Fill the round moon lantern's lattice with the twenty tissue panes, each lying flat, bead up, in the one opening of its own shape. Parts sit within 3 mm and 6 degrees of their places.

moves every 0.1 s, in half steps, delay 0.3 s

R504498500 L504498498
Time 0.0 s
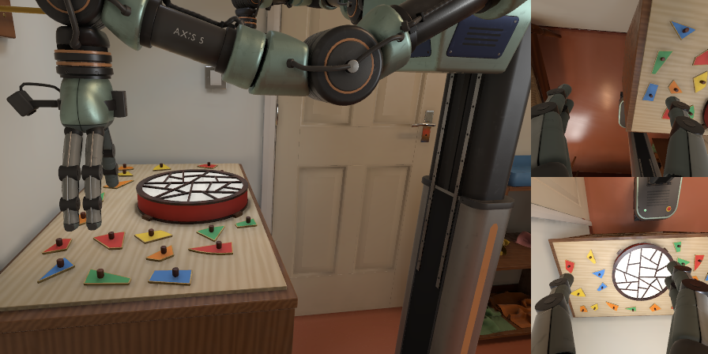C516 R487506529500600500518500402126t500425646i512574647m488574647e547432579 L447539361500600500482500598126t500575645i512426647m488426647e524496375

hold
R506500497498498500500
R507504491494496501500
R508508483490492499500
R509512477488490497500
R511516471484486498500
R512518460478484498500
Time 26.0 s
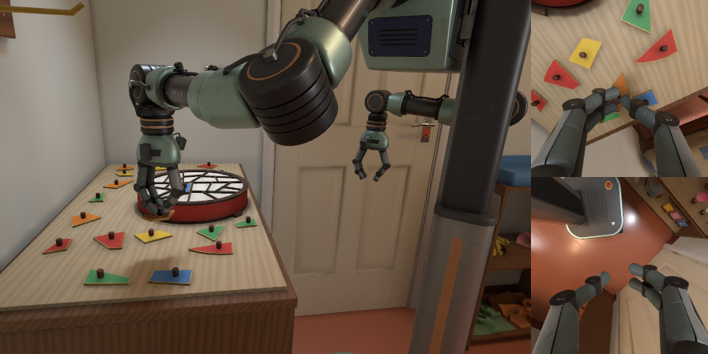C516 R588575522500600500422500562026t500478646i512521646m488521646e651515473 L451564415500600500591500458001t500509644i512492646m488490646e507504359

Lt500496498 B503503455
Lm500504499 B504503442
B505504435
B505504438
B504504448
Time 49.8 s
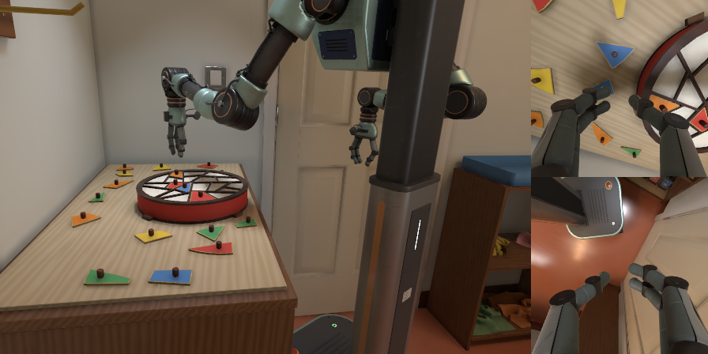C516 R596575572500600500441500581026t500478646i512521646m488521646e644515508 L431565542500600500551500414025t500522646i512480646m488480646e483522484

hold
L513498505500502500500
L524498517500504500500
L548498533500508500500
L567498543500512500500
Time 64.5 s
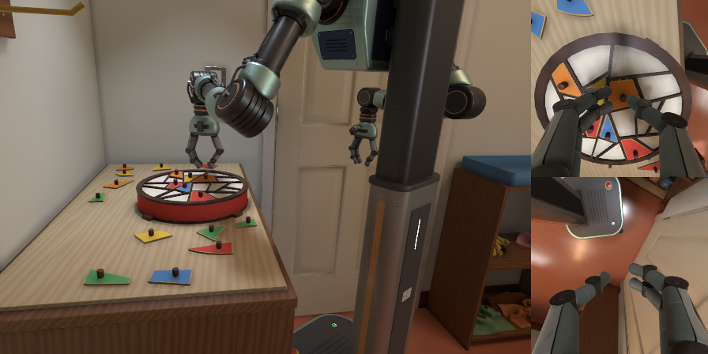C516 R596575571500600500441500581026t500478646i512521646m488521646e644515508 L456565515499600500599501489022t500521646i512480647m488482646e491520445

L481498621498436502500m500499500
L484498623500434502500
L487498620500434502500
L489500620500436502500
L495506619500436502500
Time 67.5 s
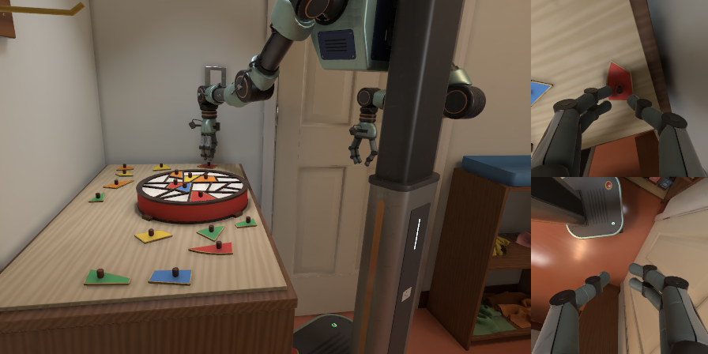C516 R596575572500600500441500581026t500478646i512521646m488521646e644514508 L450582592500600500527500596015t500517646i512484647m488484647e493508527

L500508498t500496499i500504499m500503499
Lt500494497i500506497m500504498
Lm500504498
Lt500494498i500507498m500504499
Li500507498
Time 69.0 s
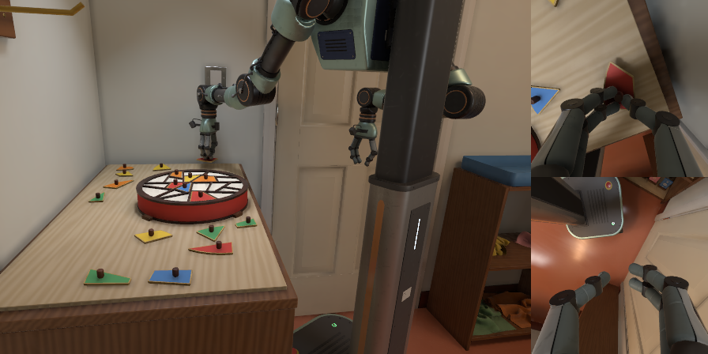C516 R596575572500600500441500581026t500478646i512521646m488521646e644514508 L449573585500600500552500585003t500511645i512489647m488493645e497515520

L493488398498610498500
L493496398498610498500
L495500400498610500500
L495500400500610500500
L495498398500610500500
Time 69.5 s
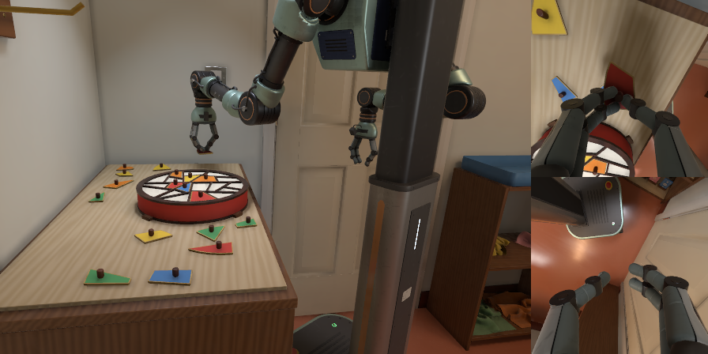C516 R596575572500600500441500581026t500478646i512521646m488521646e644515508 L448566562500600500598500520002t500511645i512489647m488494645e497525500

L495498400500608500500
L495498402498606500500
L496498408498602498500
L496498424500582498500
L498498446500560498500
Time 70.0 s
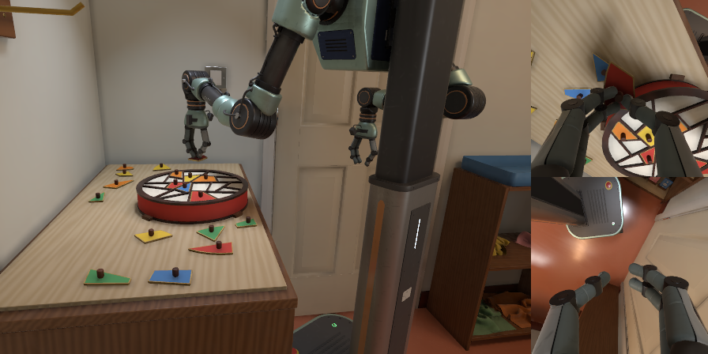C516 R596575572500600500441500581026t500478646i512521646m488521646e644515508 L446566537499600501573501432002t500511645i512489647m488494645e492528473

L499498472500534500500
L501498488
hold
hold
hold
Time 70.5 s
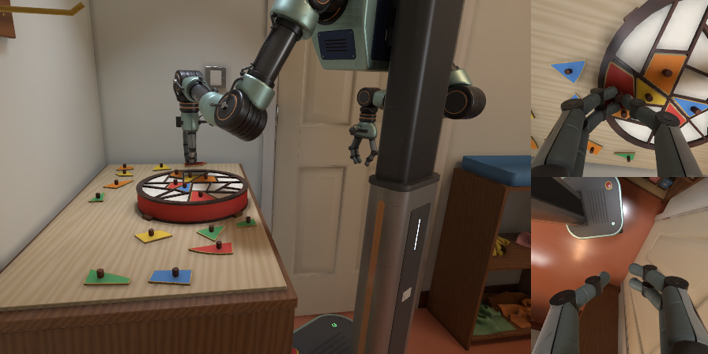C516 R596575571500600500441500581026t500478646i512521646m488521646e644515508 L445566522500600500525500403002t500511645i512489647m488494645e487523457

hold
hold
hold
L504500502
hold
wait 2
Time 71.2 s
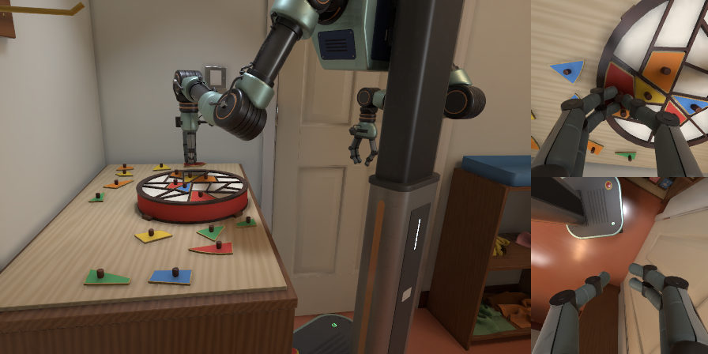C516 R596575571500600500441500581026t500478646i512521646m488521646e644515508 L445566522500600500526500403002t500511645i512489647m488494645e487523457

L502508502500502500500
L504518502500504500500
L504526502500504500500
L502526500
L502522502
L502516500
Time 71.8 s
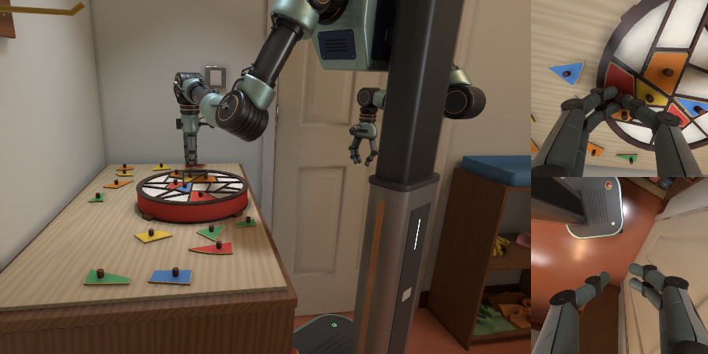C516 R596575571500600500441500581026t500478646i512521646m488521646e644515508 L445570523500600500524500403002t500511645i512489647m488494645e489524458

hold
hold
hold
L502500500t500497499i500504499
L502498500t500499500i500500501
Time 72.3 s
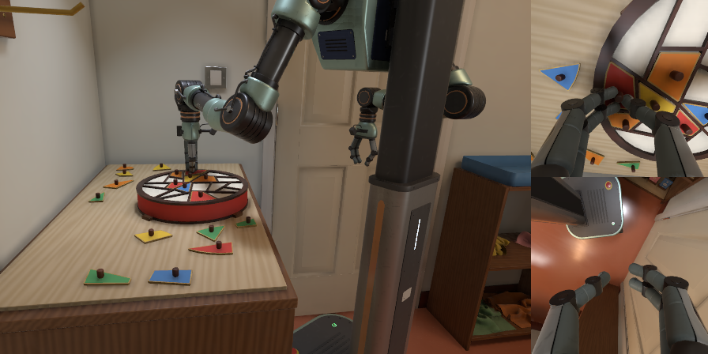C516 R596575571500600500441500581026t500478646i512521646m488521646e644515508 L445573523500600500524500403002t500511645i512489647m488494645e491525459

Lt500502500i500498500m500498500
L502496500t500503500i500497500m500497500
L500486500t500504499i500496499m500495500
L498474496t500508500i500492500m500490501
L484460486m500490501
L468456469500498500500m500491501
L446466450500496500500
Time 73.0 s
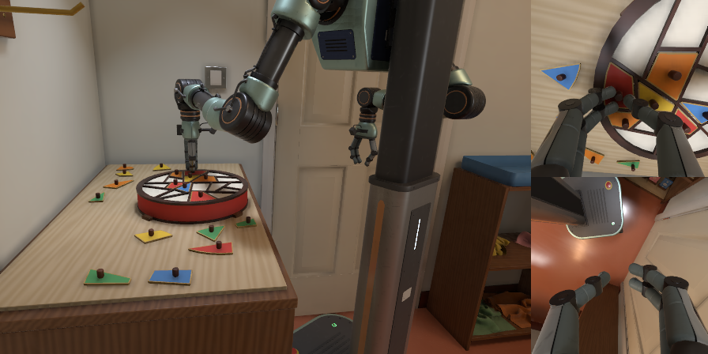C516 R596575572500600500441500581026t500478646i512521646m488521646e644515508 L445570523500600500524500403015t500518645i512483647m488487645e490524458

L428482432500494500500t500501500m500497501
L417494423500494500500t500501500
L415498421500494500500
L412498419500494500500
L410496419500494500500
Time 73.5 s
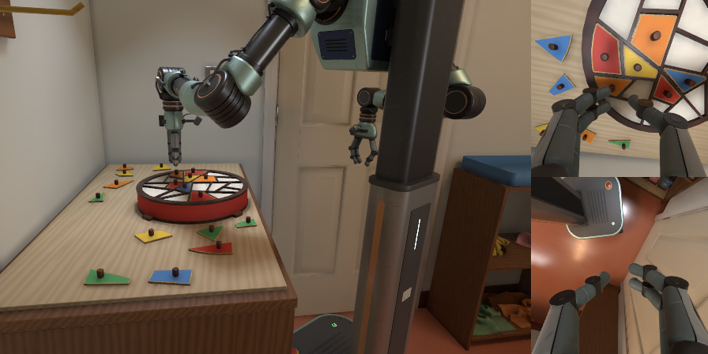C516 R596575571500600500441500581026t500478646i512521646m488521646e644515508 L428565508500600500528500404024t500521645i512480647m488480647e475510444

L410496419500494502500
L412498419500494502500
L415498421500492502500
L412498419
L419498427498494500500
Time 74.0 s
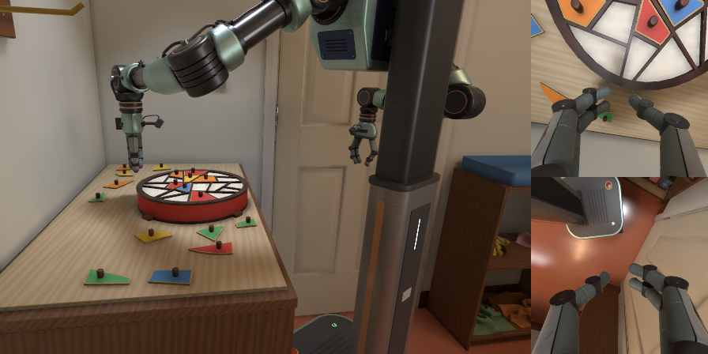C516 R596575571500600500441500581026t500478646i512521646m488521646e644515508 L407565489500600500532500405025t500522645i512480647m488480647e466495437

L426498434498494500500
L446498452
L468498469498498502500
L488498485
hold
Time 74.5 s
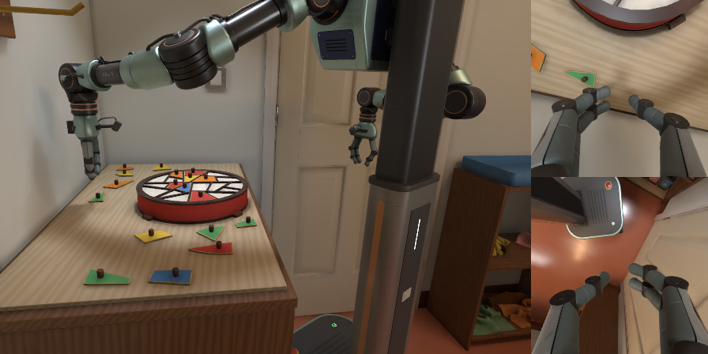C516 R596575571500600500441500581026t500478646i512521646m488521646e644515508 L387565472501600501537500407025t500522645i512480647m488480647e461493444

hold
hold
hold
hold
L502496502
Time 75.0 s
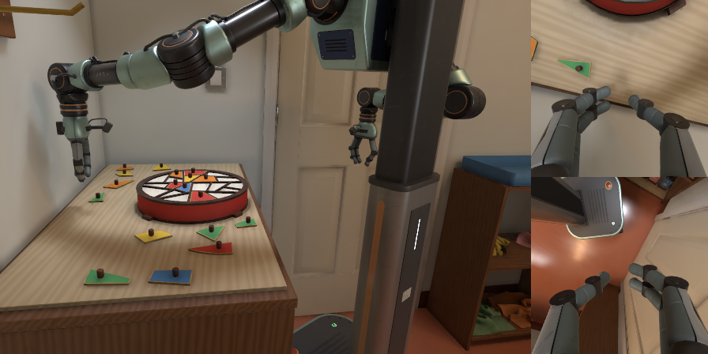C516 R596575571500600500441500581026t500478646i512521646m488521646e644515508 L385565470500600500538500407025t500522645i512480647m488480647e460493446

hold
L502496502
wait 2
B501500499
B504500489
B511500472
B518499454
B524498443
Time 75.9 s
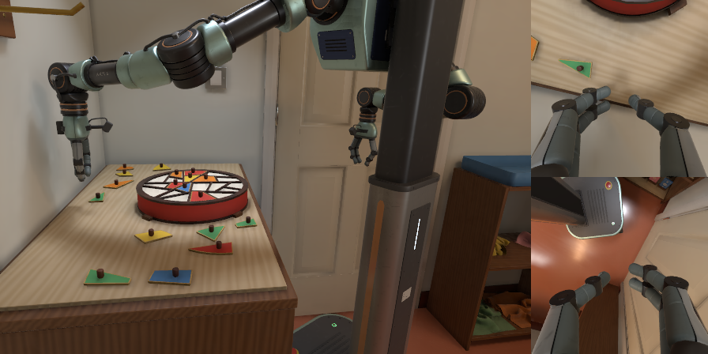C516 R597575571500600500442500581026t500478646i512521646m488521646e644515508 L385564472500600500537500407025t500522645i512480647m488480647e459493447

B525498440
B522499447
B514499464
B507500481
B506503485
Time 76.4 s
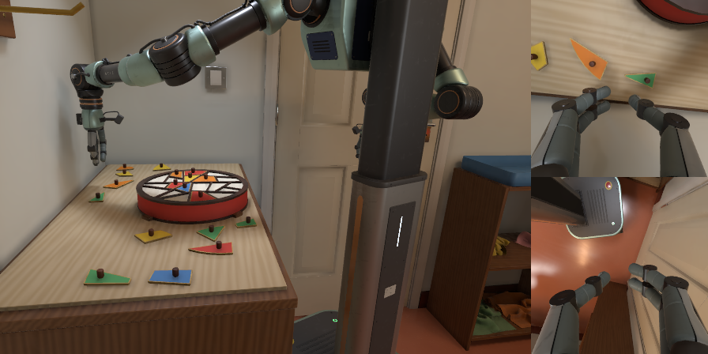C516 R603576577500600500457500590026t500478646i512521646m488521646e639515505 L377565518500600499519499402025t500522645i512480647m488480647e446493479

B511509473
B521514455
B527517443
B530517440
B526515447
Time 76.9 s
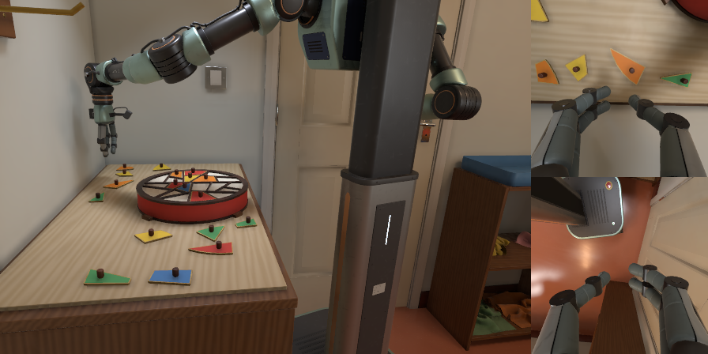C516 R606575575499600501467499594026t500478646i512521646m488521646e632515502 L375563538499600501509501400025t500522645i512480647m488480647e438493496

B518511463
B507505482
hold
hold
hold
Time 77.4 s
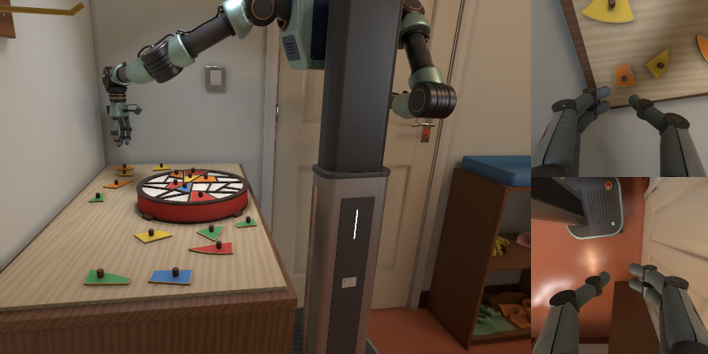C516 R603576580500600500482500598026t500478646i512521646m488521646e621514501 L369565580500600499494499400025t500522645i512480647m488480647e427493524

hold
hold
hold
hold
hold
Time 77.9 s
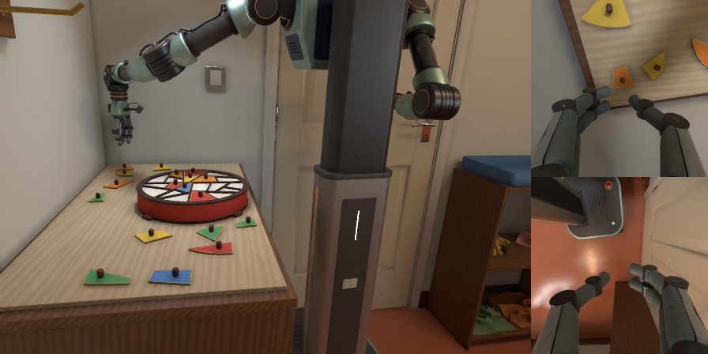C516 R604575578500600500482500598026t500478646i512521646m488521646e620515500 L370565578500600500494500400025t500522645i512480647m488480647e427493524

hold
hold
L502506498500498500500
L502518496500496500500
L501540492500492500500
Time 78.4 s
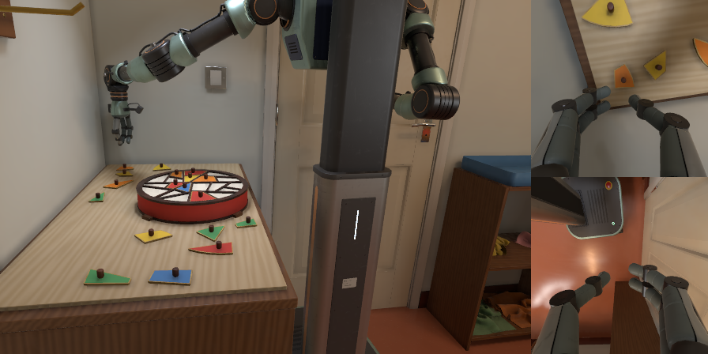C516 R604575578500600500482500598026t500478646i512521646m488521646e620515501 L370564578500600500494500400025t500522645i512480647m488480647e427493524

L503556488500488500500
L503558488500488500500
L501546490500490502500
L501524494500494502500
L502508496
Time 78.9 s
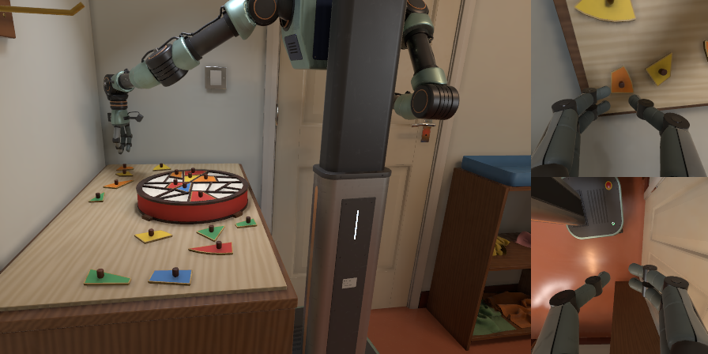C516 R604575578500600500482500598026t500478646i512521646m488521646e620515501 L370575576500600500501500400025t500522645i512480647m488480647e430497527

hold
hold
hold
L502508500t500495500i500506499m500505500
L502522498
L502530500t500495500i500506500m500505500
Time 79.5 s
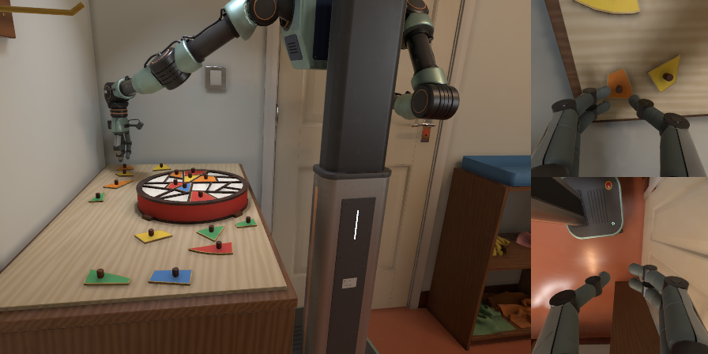C516 R604575578500600500482500598026t500478646i512521646m488521646e620515501 L370579575500600500504500400025t500522645i512480647m488480647e431498528

L502530498t500495500i500505500m500506500
L502520500t500495500i500505500m500505500
L502510498t500495500m500505500
Lt500497499i500503499m500503499
Lt500494497i500505498m500505498
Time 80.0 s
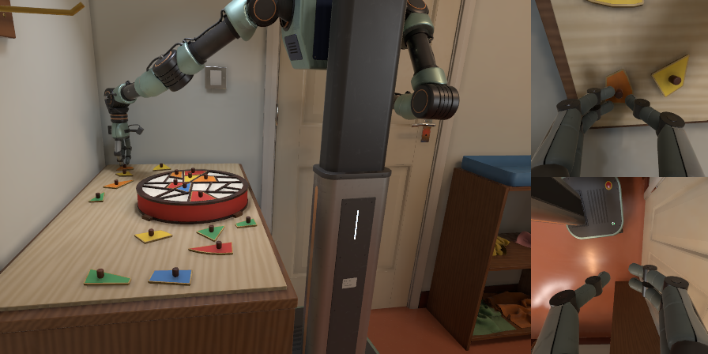C516 R604575578500600500482500598026t500478646i512521646m488521646e620515501 L370586575500600500504500400010t500514645i512487647m488487647e432500533

Li500506498
Lt500495498
Li500506498
hold
L502486500
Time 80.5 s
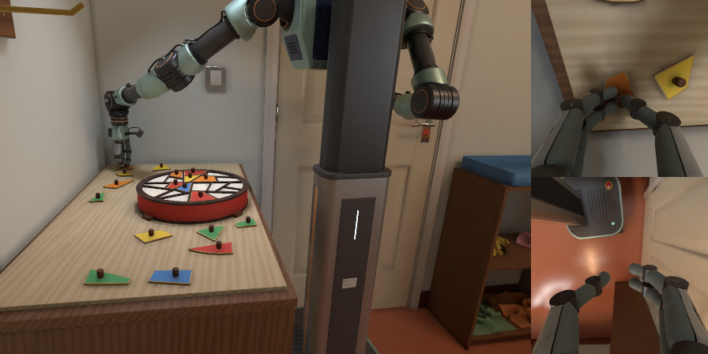C516 R604575578500600500482500598026t500478646i512521646m488521646e620515501 L370586575500600500504500400003t500511644i512489646m488492645e433500534

L506472499m500501500
L520454502
L536440502
L557432506
L578432509500498500500
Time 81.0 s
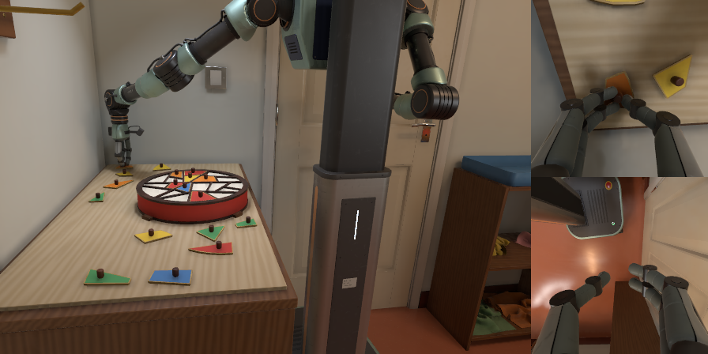C516 R604575579500600500482500598026t500478646i512521646m488521646e620515501 L370583575500600500504500400002t500510644i512489646m488493645e432500528

L594436514
L611450518
L625466520502498498500
L633482521
L635492521
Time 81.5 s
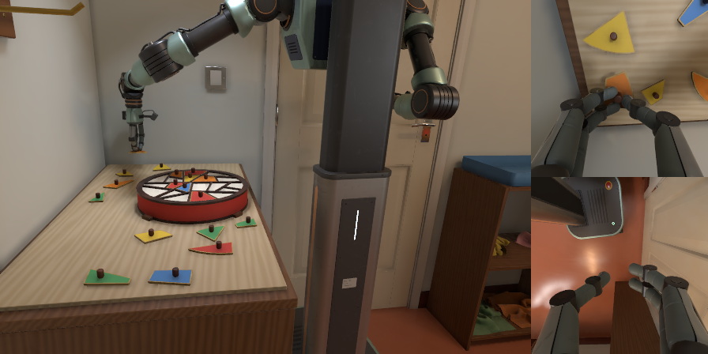C516 R604575578500600500482500598026t500478646i512521646m488521646e620515501 L391566578498600499505499400002t500510644i512489646m488494645e427489509

L633498521500498498500
L633498521500498498500
L631498522
L631498520500498500500
L627498520t500497499i500507497
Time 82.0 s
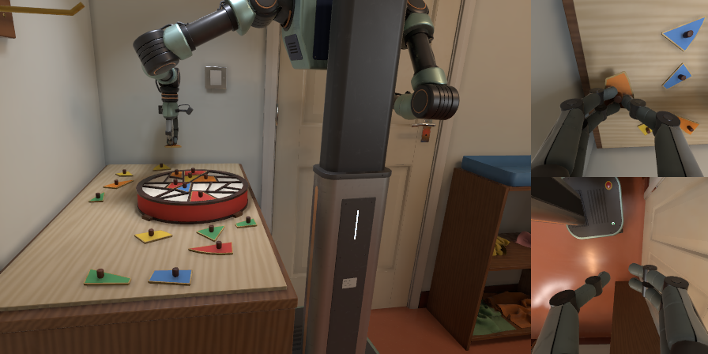C516 R604575578500600500482500598026t500478646i512521646m488521646e620515500 L425564583499600500506500400002t500510644i512489646m488494645e431495505

L617498519500498500500
L586498515
L557498508
L527498503500500498500
hold
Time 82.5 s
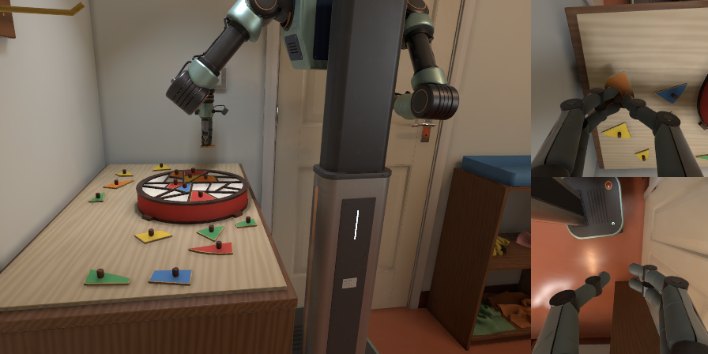C516 R604575578500600500482500598026t500478646i512521646m488521646e620515500 L453564587499600500507500400002t500511645i512489646m488494645e455521510

hold
hold
L502498500
hold
R502498500 L502500500
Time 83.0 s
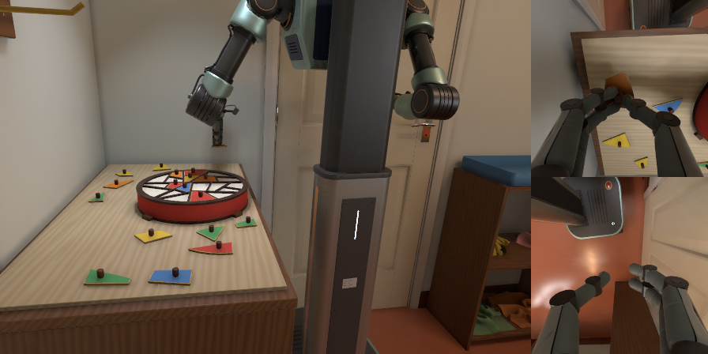C516 R604575578500600500482500598026t500478646i512521646m488521646e620515500 L457564588500600500507500400002t500511645i512489646m488494645e459523511

R502492500e500494500 Le506496497
R500484500e500486500 Le512490497
R500476500e500476500 L502500498e516484496
R502472498e500470500 Le520480496
R502466498e500464500 Le522474496
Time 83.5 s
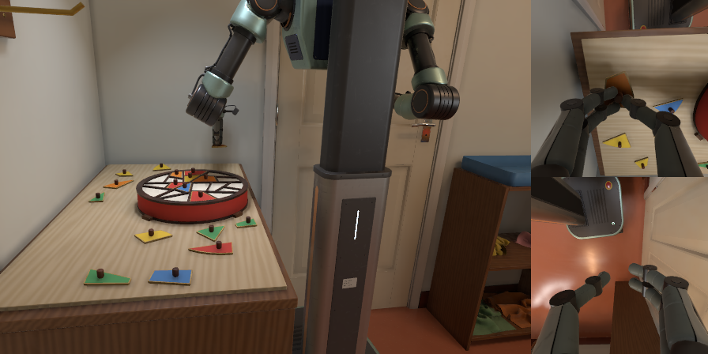C516 R604574578500600500482500598026t500478646i512521646m488521646e620513501 L457564588500600500507500400002t500511645i512489646m488494645e460522511

R502462500e500460500 Le522470496
R500458500e500458500 Le524468497
R500458500e500458500 Le524468497
R502458500e500458500 Le522468498
R502462500e500462500 Le518468498
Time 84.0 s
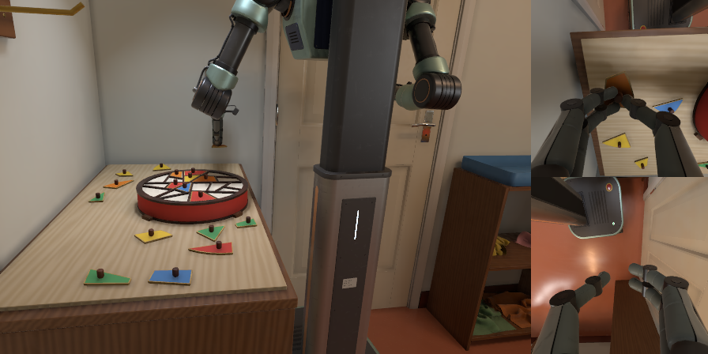C516 R604566578500600500482500598026t500478646i512521646m488521646e620504501 L458564588500600500507500400002t500511645i512489646m488494645e465515510

R502466498e500466500 Le516472500
R500472498e500472500 L500496500e512478501
R500478500e500480500 L500496500e508482501
R502488500e500488500 Le506490499
R502494500
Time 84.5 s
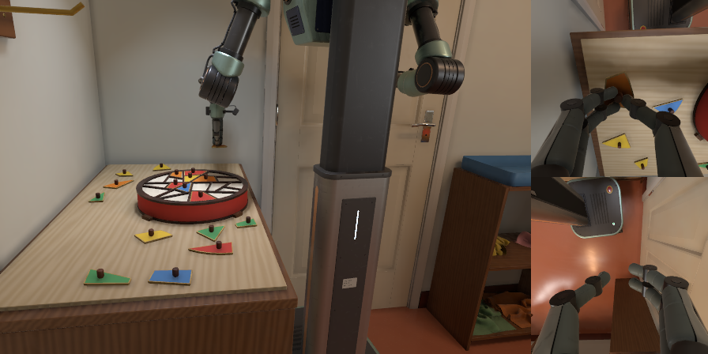C516 R604556578500600500482500598026t500478646i512521646m488521646e620495500 L458565588500600500507500400002t500511645i512489646m488494645e470508510

hold
hold
B498499503
B491496514
B479492531
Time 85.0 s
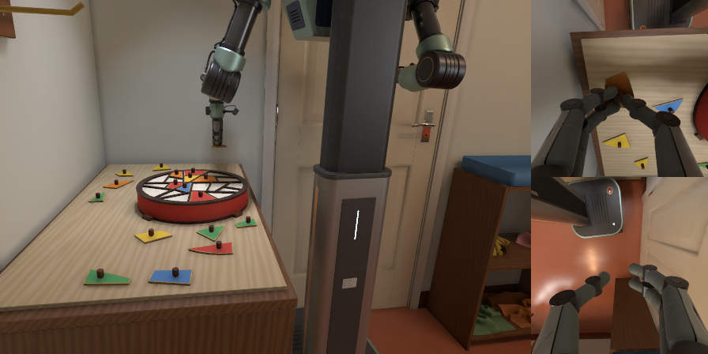C516 R604554578500600500482500598026t500478646i512521646m488521646e620493501 L458564588500600500507500400002t500511645i512489646m488494645e470507510

B468487548
B459483561
L509492489502500502500 B455481566
B454480568
B461483558
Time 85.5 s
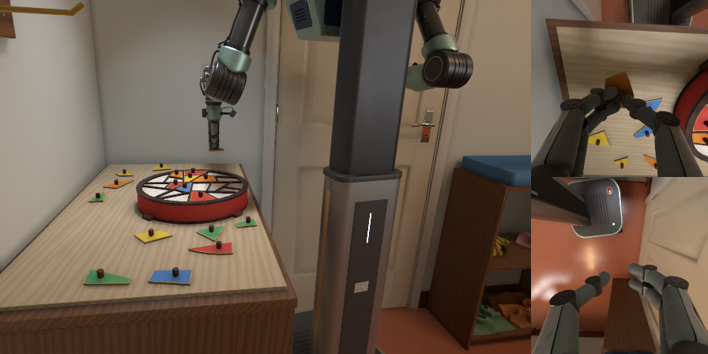C516 R604554573500600500467500595026t500478646i512521646m488521646e630493498 L458565561500600500522500402002t500511645i512489646m488494645e479506489

B470487546
B481492531
B492497515
B492501514
B482504528
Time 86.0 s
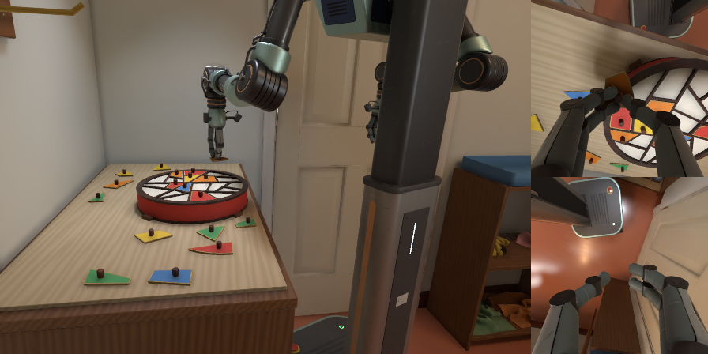C516 R607554565499600500452499588026t500478646i512521646m488521646e645494497 L465564529499600500538501408002t500511645i512489646m488494645e500507459

B469505547
B460505561
B455505567
B455505566
B461505557
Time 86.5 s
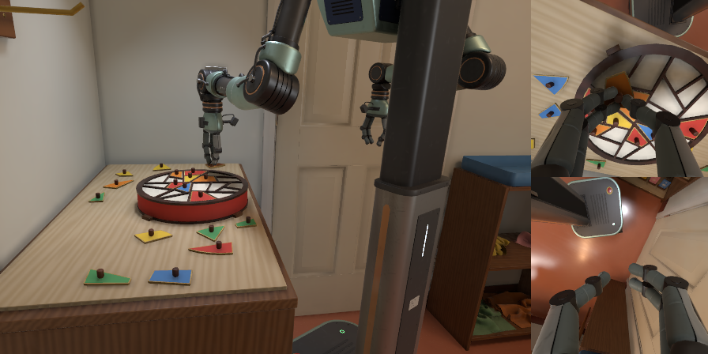C516 R602554560500600500442500581026t500478646i512521646m488521646e650493494 L464565507500600499549499413002t500511645i512489646m488494645e510507439

B471504545
B485502526
hold
hold
hold
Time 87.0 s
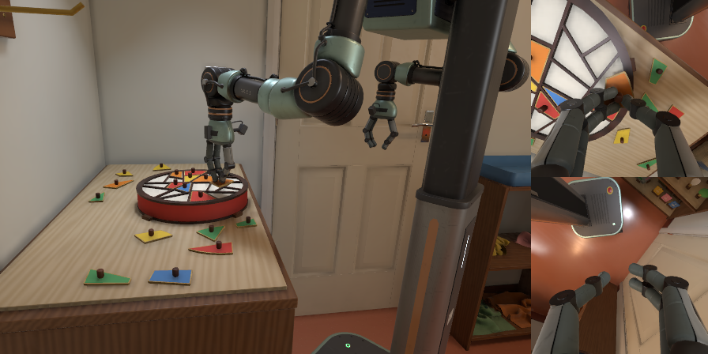C516 R600554545499600501428499570026t500478646i512521646m488521646e657494492 L475564467500600501564501423002t500511645i512489646m488494645e530507412

hold
hold
hold
hold
hold
